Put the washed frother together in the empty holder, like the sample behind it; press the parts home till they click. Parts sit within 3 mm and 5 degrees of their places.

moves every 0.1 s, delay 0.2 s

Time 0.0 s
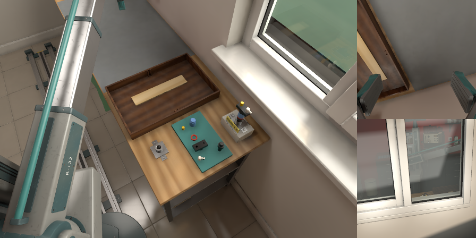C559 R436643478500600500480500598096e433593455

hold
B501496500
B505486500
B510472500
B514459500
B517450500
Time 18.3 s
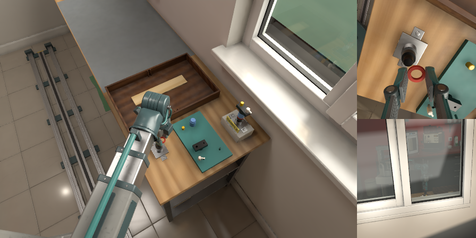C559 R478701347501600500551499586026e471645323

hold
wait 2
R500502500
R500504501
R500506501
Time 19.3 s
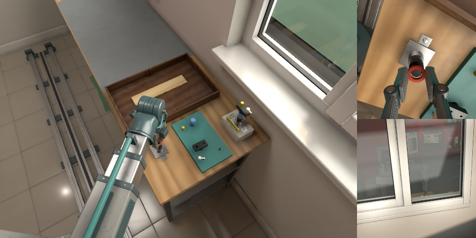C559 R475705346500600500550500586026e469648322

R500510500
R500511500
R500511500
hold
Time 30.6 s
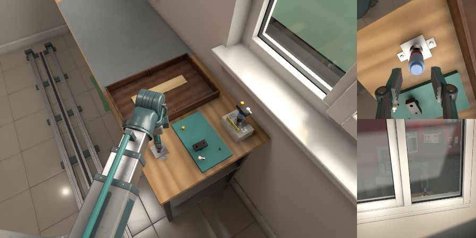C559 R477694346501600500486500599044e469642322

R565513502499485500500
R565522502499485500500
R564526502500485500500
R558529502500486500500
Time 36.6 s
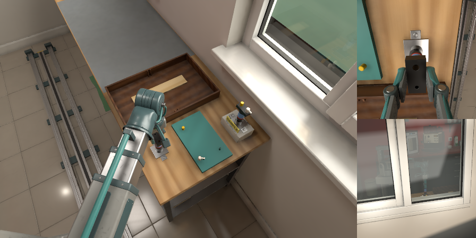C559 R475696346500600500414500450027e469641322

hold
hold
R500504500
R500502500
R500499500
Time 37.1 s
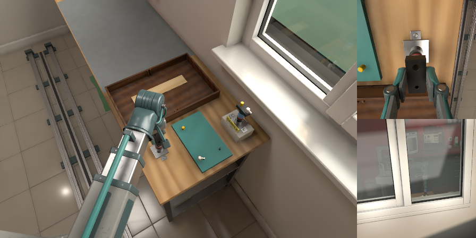C559 R475697346500600500414500450027e469642322

R500497500
hold
hold
hold
hold
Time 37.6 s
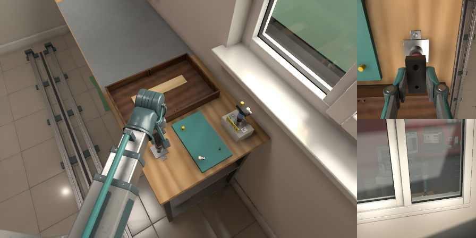C559 R475696346500600500414500450027e469642322

R500501500
R500503500
hold
R500502500500499500515
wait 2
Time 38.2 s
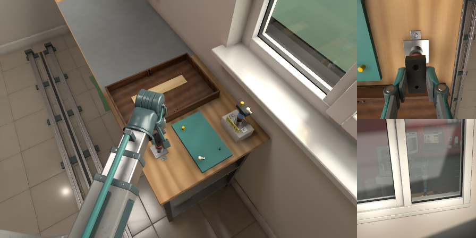C559 R475697346500600500414500450027e469642322

hold
hold
hold
hold
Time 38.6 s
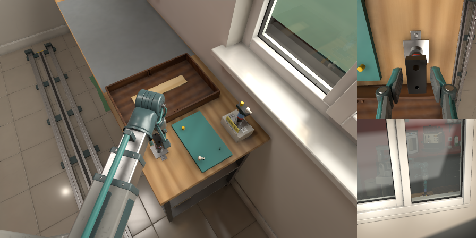C559 R475697346500600500414500449042e469642322

hold
R500495500
R500487500
R503475503500498500500
R507468507500495500487
R519479517500492500500
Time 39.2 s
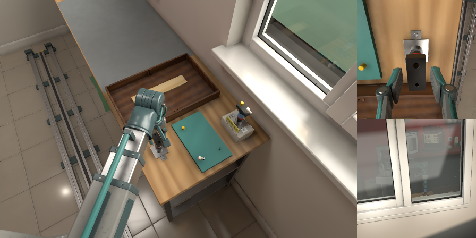C559 R475695346500600500414500449042e469641322

R531498528500489500500
R538517535500488500500
R540528537500488500500
R539533535500488499500
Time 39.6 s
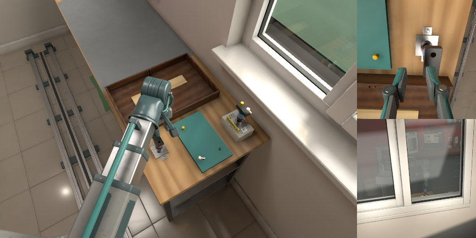C559 R482689352500600500419500441029e473635327

R536535532500488499500
R532536528500489499500
R526535523500491500500
R517529516500494500500
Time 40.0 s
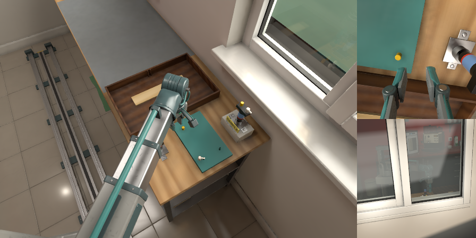C559 R495700364500600500429500430029e485643339

R510522509
R504512504
R501506501
hold
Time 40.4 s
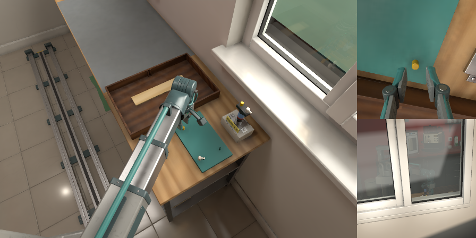C559 R501709369500600500433500425029e491652346

hold
hold
R500503500500500500491
R500507500
R500513500
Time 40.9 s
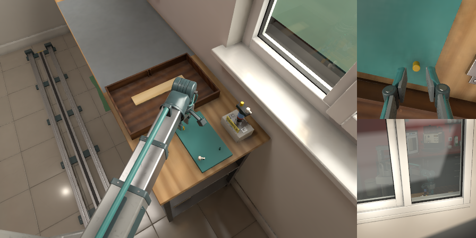C559 R501710369500600500433500425029e491653346

R500517500
R500516500
R500513500
R500508500
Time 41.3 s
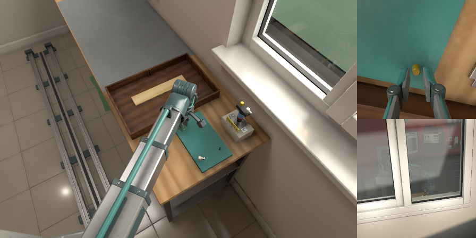C559 R501714369500600500434500425020e491656346

hold
hold
R500500500500500500480
hold
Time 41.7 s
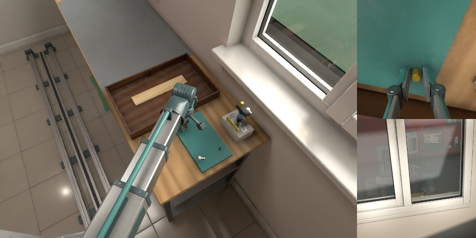C559 R501717369500600500434500425020e491659346

hold
hold
hold
hold
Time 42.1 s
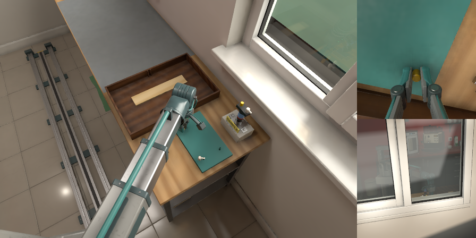C559 R501717369500600500434500425012e491659346

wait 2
R500494500
R500487500500499500500
R499474500500497500500
R497463498500494500500
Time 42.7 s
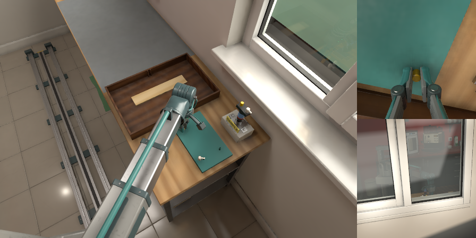C559 R501717369500600500434500425012e491659346

R490453493500492500500
R481449486500490500500
R471453479500489500500
R464459474500488500500
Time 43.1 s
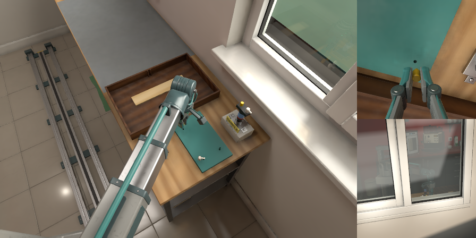C559 R500706369500600500438500422012e490650346

R458467470500488500500
R455473468500488500500
R456481468500489500500
R460490471499490500500
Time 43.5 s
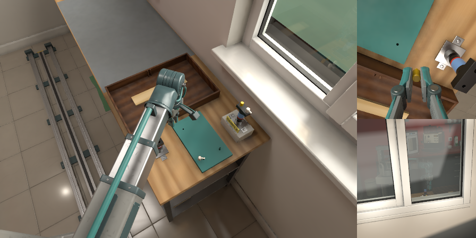C559 R489691361500600500449501414012e480637337

R471499479499493501500
R482506487
R492507495
hold
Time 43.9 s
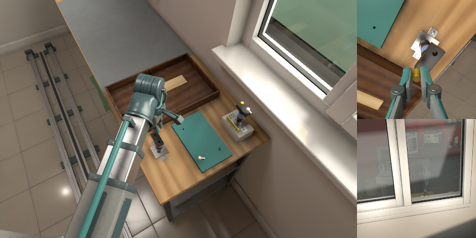C559 R475687351501600500459500409012e468634327

hold
hold
R500501500
R500502499
R500504499
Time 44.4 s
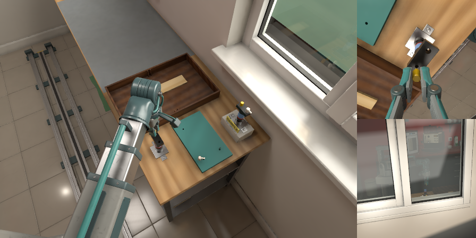C559 R473688350500600500460500408012e467635326

R500506499
R500507500
R500507500
R500507500
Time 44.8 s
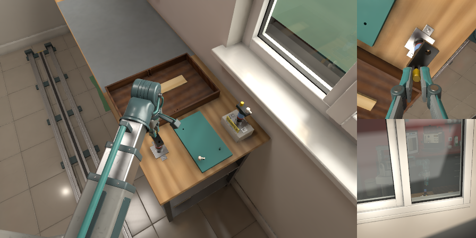C559 R473690349500600500460500408012e467636326

R500507500
R500507500
R500507500
R500506500
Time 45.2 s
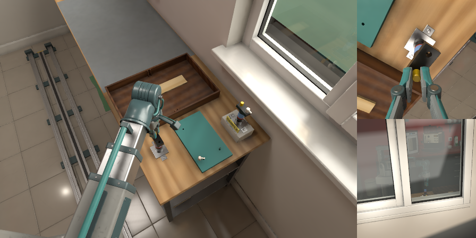C559 R473692349500600500460500408012e467638325

R500505500
hold
R501502500
R501500499500500500500
R501499499
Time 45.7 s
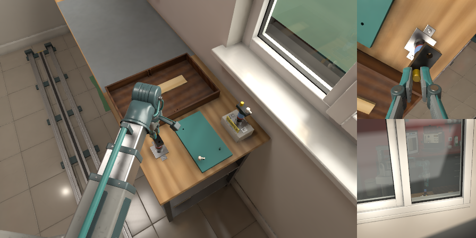C559 R473693350500600500460500408012e467639326

R500497499
R500497500
hold
hold
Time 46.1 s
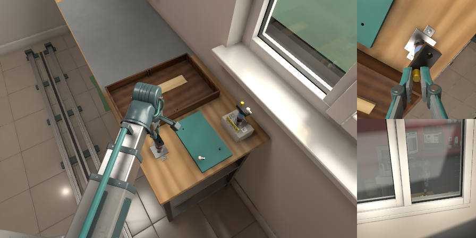C559 R473693349500600500460500408012e467639325

hold
R500501500
R500503500
hold
R500502500500500500518
hold
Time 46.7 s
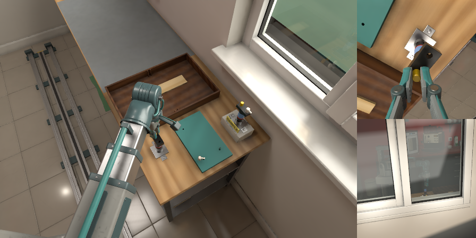C559 R473693349500600500460500408012e467639325

hold
hold
hold
hold
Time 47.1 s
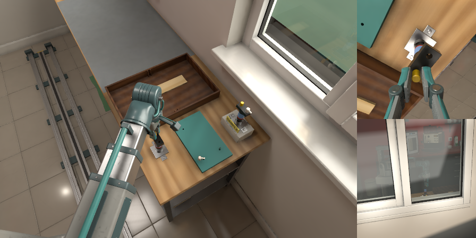C559 R473693349500600500460500408021e467639325

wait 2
R500493500
R501486499
R508475497500497500500
R517472493500494500500
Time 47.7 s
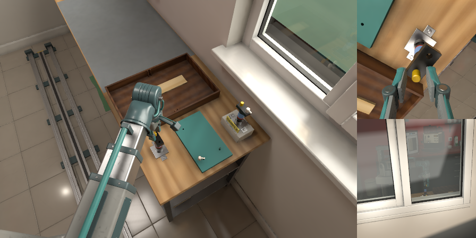C559 R473693349500600500460500408030e467639325

R533485488500492500500
R546506483500490500500
R556523480500489500500
R558530479500488499500
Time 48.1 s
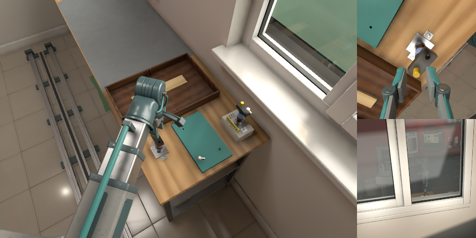C559 R478685348500600500465500406030e471632324

R558532478500488499500
R557532478500489499500
R554533479500490499500
R549531482500491499500
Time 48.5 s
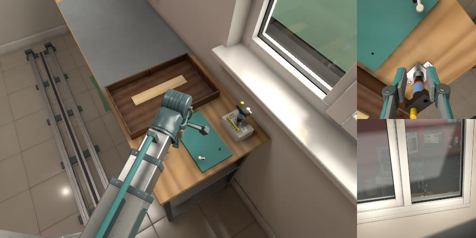C559 R497694341500600500478500403030e487639318

R536526487500493499500
R523520492
R511512496
hold
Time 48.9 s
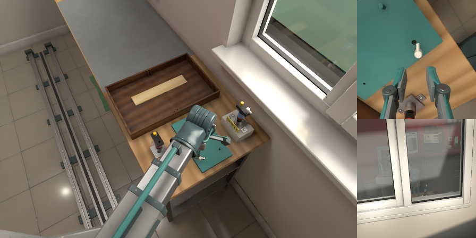C559 R514704335500600500488500401030e501648313

hold
hold
R500504500500499500491
R500509500
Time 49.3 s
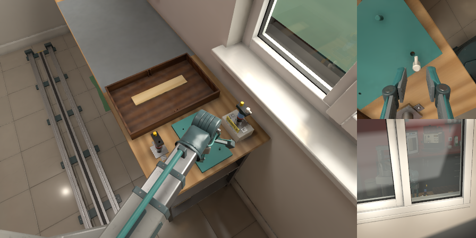C559 R517707334500600500490500401030e503651313

R500515500
R500518500
R499517500
R499514500
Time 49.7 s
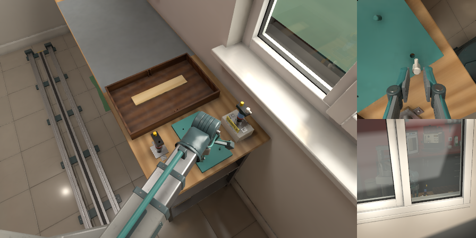C559 R517710334500600500491500400021e503653313

R500508500
R500504500
hold
R500501500500500500479
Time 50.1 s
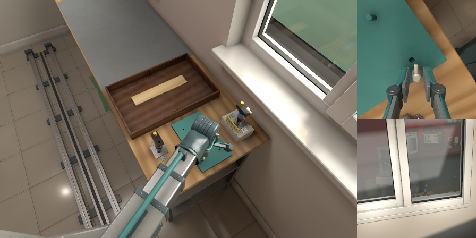C559 R517715334500600500491500400021e503657313

hold
hold
hold
hold
hold
